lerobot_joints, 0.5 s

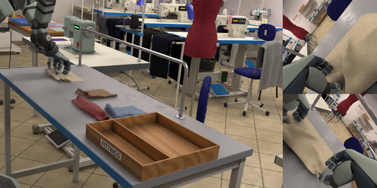R joints 121 -3 35 122 42 32 23, 444 -68 872, 0 0 -100, 100 2 0, 25, tips 12 21 105, 18 58 106, 3 58 105, -11 58 102. L joints 107 18 39 111 38 36 -6, 496 122 833, 0 -1 -100, -100 1 0, 37, tips 13 -14 105, 18 -65 105, 3 -63 105, -10 -65 102. Torso joints 748. Base. Camera -321 -1731 1354, 59 75 -30, 80 -59 9
{"right_j1.pos": 121.1, "right_j2.pos": -3.0, "right_j3.pos": 35.2, "right_j4.pos": 121.9, "right_j5.pos": 41.8, "right_j6.pos": 31.6, "right_j7.pos": 22.9, "right_grip.pos": 31, "right_thumb_x.pos": 12.3, "right_thumb_y.pos": 20.6, "right_thumb_z.pos": 104.6, "right_index_x.pos": 17.8, "right_index_y.pos": 57.6, "right_index_z.pos": 105.6, "right_middle_x.pos": 3.4, "right_middle_y.pos": 58.0, "right_middle_z.pos": 105.0, "right_ring_x.pos": -10.8, "right_ring_y.pos": 58.0, "right_ring_z.pos": 102.2, "left_j1.pos": 107.4, "left_j2.pos": 18.2, "left_j3.pos": 39.1, "left_j4.pos": 110.7, "left_j5.pos": 38.2, "left_j6.pos": 35.6, "left_j7.pos": -6.3, "left_grip.pos": 46, "left_thumb_x.pos": 12.6, "left_thumb_y.pos": -14.0, "left_thumb_z.pos": 104.7, "left_index_x.pos": 17.7, "left_index_y.pos": -64.5, "left_index_z.pos": 105.1, "left_middle_x.pos": 3.3, "left_middle_y.pos": -63.4, "left_middle_z.pos": 105.2, "left_ring_x.pos": -10.3, "left_ring_y.pos": -64.5, "left_ring_z.pos": 102.3, "t1.pos": 748.4, "forward.pos": 0.0, "left.pos": 0.0, "turn_left.pos": 0.0}

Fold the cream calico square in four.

{"right_j1.pos": 121.1, "right_j2.pos": -3.0, "right_j3.pos": 35.2, "right_j4.pos": 121.8, "right_j5.pos": 41.8, "right_j6.pos": 31.5, "right_j7.pos": 22.8, "right_grip.pos": 31, "right_thumb_x.pos": 12.4, "right_thumb_y.pos": 20.4, "right_thumb_z.pos": 104.6, "right_index_x.pos": 17.8, "right_index_y.pos": 57.5, "right_index_z.pos": 105.5, "right_middle_x.pos": 3.4, "right_middle_y.pos": 58.1, "right_middle_z.pos": 105.0, "right_ring_x.pos": -10.8, "right_ring_y.pos": 57.9, "right_ring_z.pos": 102.2, "left_j1.pos": 106.8, "left_j2.pos": 18.1, "left_j3.pos": 38.8, "left_j4.pos": 109.6, "left_j5.pos": 37.4, "left_j6.pos": 35.3, "left_j7.pos": -7.1, "left_grip.pos": 61, "left_thumb_x.pos": 13.9, "left_thumb_y.pos": -8.5, "left_thumb_z.pos": 104.5, "left_index_x.pos": 17.7, "left_index_y.pos": -69.0, "left_index_z.pos": 105.4, "left_middle_x.pos": 3.3, "left_middle_y.pos": -74.2, "left_middle_z.pos": 105.2, "left_ring_x.pos": -10.3, "left_ring_y.pos": -69.0, "left_ring_z.pos": 102.3, "t1.pos": 748.2, "forward.pos": 0.1, "left.pos": 0.0, "turn_left.pos": 0.0}
